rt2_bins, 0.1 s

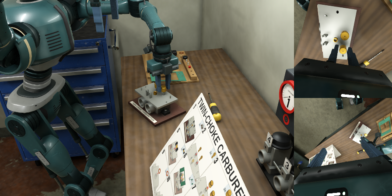R 389 -148 411, 0 0 -100, 0 100 0, 110. L 516 14 103, 0 1 -100, 74 67 1, 29. Base. Camera 738 -925 674, -25 80 -54, 96 26 -5

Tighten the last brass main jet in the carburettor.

0 128 128 128 128 128 128 0 128 128 128 128 128 165 189 128 128 128
